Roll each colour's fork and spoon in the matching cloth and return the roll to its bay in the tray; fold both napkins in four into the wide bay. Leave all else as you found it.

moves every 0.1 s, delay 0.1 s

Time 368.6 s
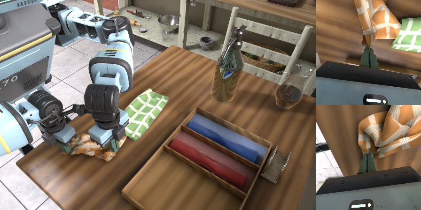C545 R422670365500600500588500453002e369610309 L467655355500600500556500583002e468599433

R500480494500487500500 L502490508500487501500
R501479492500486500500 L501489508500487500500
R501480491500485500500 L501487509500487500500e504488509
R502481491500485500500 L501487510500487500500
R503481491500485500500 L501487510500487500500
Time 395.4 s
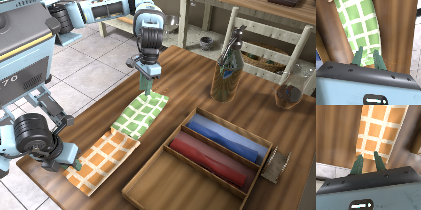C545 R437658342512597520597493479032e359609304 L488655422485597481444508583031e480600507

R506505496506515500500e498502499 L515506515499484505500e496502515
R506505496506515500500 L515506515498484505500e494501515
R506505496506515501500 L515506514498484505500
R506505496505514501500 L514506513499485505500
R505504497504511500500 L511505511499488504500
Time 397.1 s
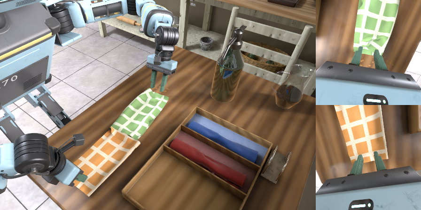C545 R442663338520594528581500441032e356614303 L499661432482594470414500551034e475604518

R498508496 L499510496
R498509496 L499511496
R498509497 L499511497
R499509498 L500510498
R500508499 L500508499
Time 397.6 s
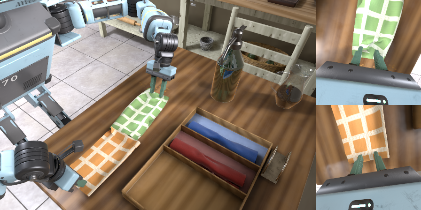C545 R441668337520594528581500441032e355616303 L499667430482594470414500551034e476606517

R500506500 L500506500
R500504500 L500504500
R500503500 L500502500
L500501500
hold
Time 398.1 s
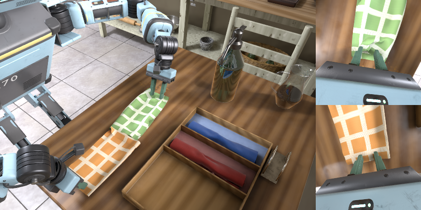C545 R441670337520594528581500441032e355617303 L499669430482594470414500551034e476607516

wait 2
R500502500 L500501500
L500503500
R500503500 L500504500
L500503500
L500503500
R500504500 L501503500
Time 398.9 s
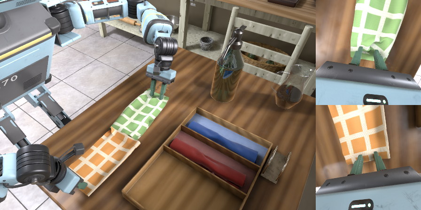C545 R441671337520594528581500441032e355618303 L499671430482594470414500551034e476607516

L501504500
R500504500500500500494 L500504500501500500496
L500503500
hold
hold
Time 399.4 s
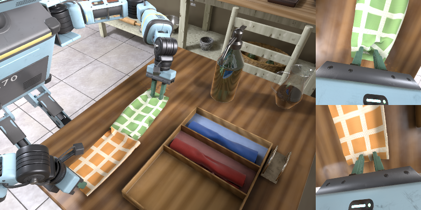C545 R441671337520594528581500441027e355618303 L499671430483594470414501551030e476607516

R500504500500500501495 L500504500500500501495
hold
R500504500500500500495 L499503501501500500494
hold
R500503500500500501495 L500504500500500501495
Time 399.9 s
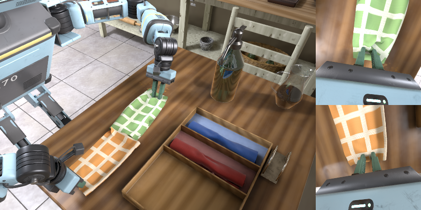C545 R441671337520594528581500441018e355618303 L499671430483594470414501551019e476607516

hold
R500504500500500500496 L499504501501500501495
L499503501
R500504499500500500497 L499504501501501500497
hold
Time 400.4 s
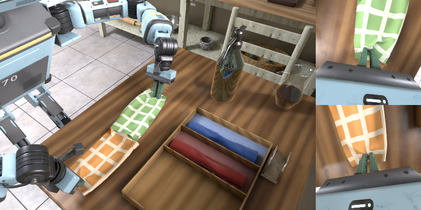C545 R441671337520594528581500441004e355618303 L499671430483594470414501551003e476607516

L499504500501500501495
hold
hold
L500503501500500500500
hold
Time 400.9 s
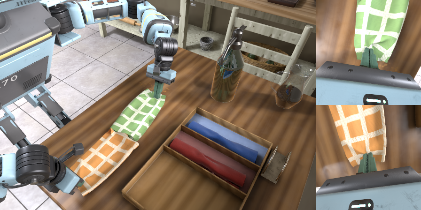C545 R441671337521594528581500441003e354618303 L499671430483594470414501551001e476607516

L500504500
R500503500
hold
R500504500
hold
hold
hold
hold
hold
L499503501
hold
L500504500
hold
hold
hold
hold
hold
hold
L500503500
hold
L500504500
hold
hold
hold
hold
hold
hold
L500503500
hold
L500504500
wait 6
L500503500
hold
L500504500
hold
hold
R500505500
hold
R500504500
hold
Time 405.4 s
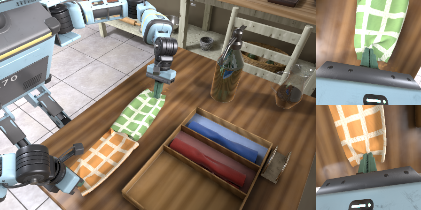C545 R441671337521594528581500441003e354618303 L499671430483594470414501551001e476608516

hold
hold
L500503500
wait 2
R500503500500500501500
R500502500499500501500 L499501500501500500500
R501499501499500501500 L499499500502500500500
R501496501498500502500 L499497499
R502492502497500502495 L499493498502500499500
R502490503497500502500 L499491499502500499500
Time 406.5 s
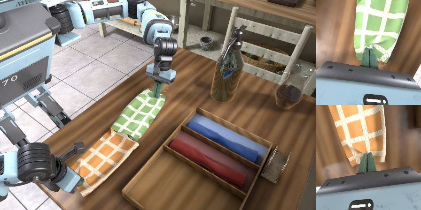C545 R441670337519595526581500441002e356617303 L499670430483594472414500551001e476607516

R502489502497500502500 L499491499502500499500
R502489502497500503500 L499491498503500499500
R502490502498500502500 L498492498
R501493501498500501500 L499494499501500499500
R501495501498500501500 L499496500501501500500
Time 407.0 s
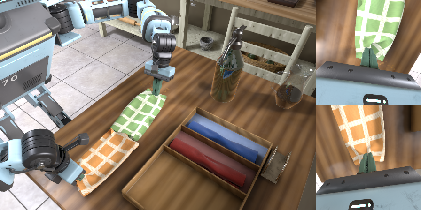C545 R442664338515597521581501441002e360613305 L498665429485596476414500551001e477605514

L500498500501500500500
R500499500 L500499499
hold
hold
hold
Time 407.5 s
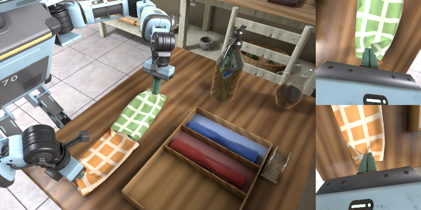C545 R442663338514597519581500441002e361612305 L498664429486596477414499551001e477605514

R500501500500500501500 L501501500501500500500
R500502499499500501500 L501502501502500499500
R499503499497500502500 L501503501503500498500
R498504498496500503500 L500503502504500497500
R498506497495500503500 L501504503506500496500
R497507496494500504510 L502506503508500496510
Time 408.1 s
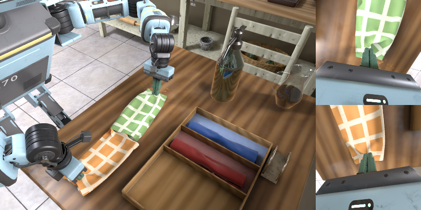C545 R442664338511598516581501441002e362611306 L498665430488597481414500551001e478604512

R497506497494500505507 L501505503508501495507
R497505497494500505517 L500503504508500495520
R498502498494500504500 L498499504507500496500
R498499499495500503527 L497496503505500497533
R499498500497500502500 L497495503504500498500
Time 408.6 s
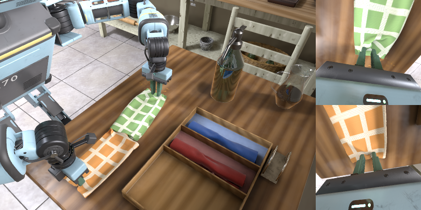C545 R440667336503600505581501441028e366610308 L498667431497600495414500552023e479603508

R499498499497500502505 L497496502503500499508
L498498501502500499500
R500499500499500501500 L499499501501500499500
hold
hold
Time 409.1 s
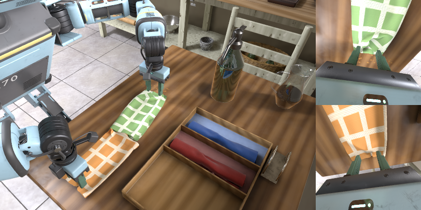C545 R440666336499600500581500441046e368609309 L497665432500600500414500551046e479602507

hold
R500501500 L499501500
R500502499 L499502499
R501503498 L498504499
R501504498 L497506499
R501507499e500500500 L498509499
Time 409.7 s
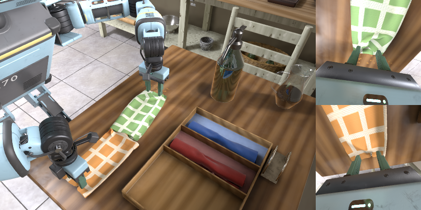C545 R440666335499600500581501441046e368609309 L496666432500600500414500551046e480602507

R500509499 L499511499
R500509500 L500510500
R500508500 L500508500e501500497
R500506500 L500506500e500497499
R500503500 Le500500500
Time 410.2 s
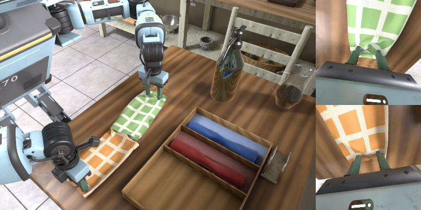C545 R440671335499600500581501441046e368611309 L496671432500600500414500551046e480604507

L500501500
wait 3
R500503500 L500502500
L500503500
R500504500 L500504500
hold
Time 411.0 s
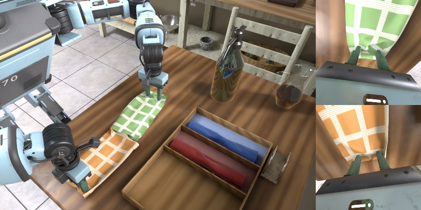C545 R440672335500600500581500441046e368611309 L496672432500600500414500551045e480604507

R500505500
L500505500
hold
R500505500500500500494 L500505500501500501495
L500504500
hold
L500505501
R500505500500500501496 L500505501500500500495
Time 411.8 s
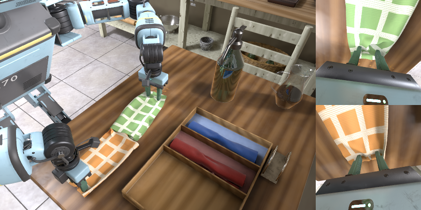C545 R440672335500600500581500441040e368611309 L496672432500600500414500551041e480604506

hold
R500505500500500500495 L500504501500500501495
hold
R500504500500500500495 L500505500501500501495
hold
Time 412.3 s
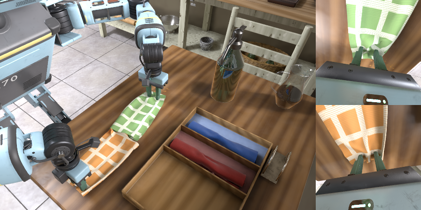C545 R440672335500600500581500441032e368611309 L496672432500600500414500551031e480604507

R500505499500500501495 L500505501500500501495
hold
R500505500500500500495 L499505501500500500495
hold
R500505500500500500495 L500505500501500501495
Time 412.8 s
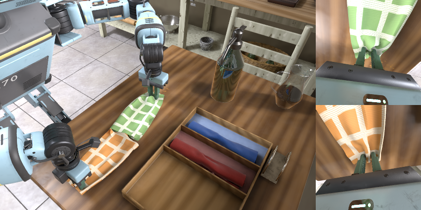C545 R440672335500600500581500441018e368611309 L496672432500600500414500552018e480604507

hold
R500505499500500501496 L500504500500500501495
hold
R500505500500500500494 L500505501500500500496
R500505500500500500494
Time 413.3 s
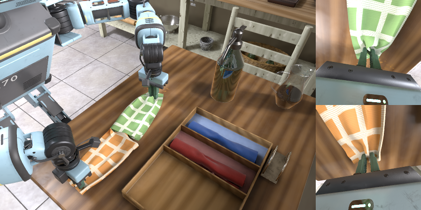C545 R440672335499600499581500441012e368611309 L496672432500600500414500552010e480604506

R500505500501500500495 L499505500501500501495
R500505500500500501495 L500505500501500501495
R500505499500500501495
L499505501
hold
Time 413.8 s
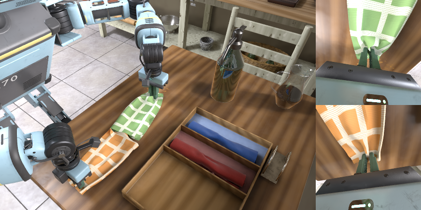C545 R440672335499600500581500441010e368611309 L496672432500600500414500552008e480604506

hold
hold
R500504500 L499504500
R500503500 L499503500
R500500501 L499501500
R501497501499500501500 L499500500501500500500
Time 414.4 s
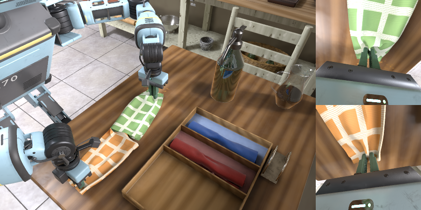C545 R440672335499600500581500441010e368611309 L496671432500600500414500552006e480604506

R502492502 L499495499502500500500
R501489502498500500500 L499491499502500499500
R501488502498500501500 L499490498
R502488502 L499491498501500499500
R502490502499501501500 L500492499502500500500
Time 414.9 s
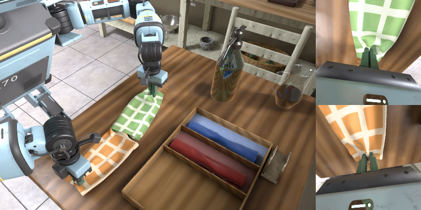C545 R441667336498600497581500441010e370609310 L495668431501600503414500552002e480603505

R501493501 L499494499
R501496501499500500500 L499496499
R500497500 L500497499500500499500
R500499500
hold
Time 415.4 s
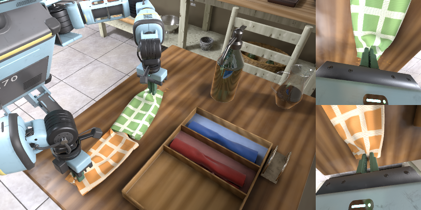C545 R441664337497600496581500441010e371607311 L495665431502600504414499551002e480601504

hold
R500500500
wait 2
R500501500
R500502499
R499504499
R499505499501500499500
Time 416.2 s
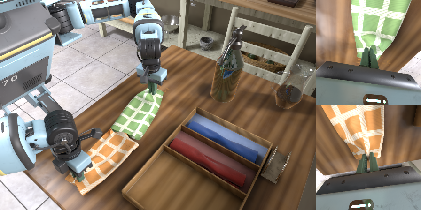C545 R441664337497600496581500441010e371607311 L495665431502600504414500552002e480601504

R499507498
R498508498502500499500
R498509498502500499500
R498509498502500499500
R499507499501500499500
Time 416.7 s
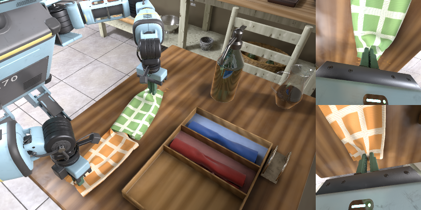C545 R440668336499600499581500441010e369610310 L495665431502600504414500552002e480601504

R499505499501500499500
R499504499
R500503499
hold
hold
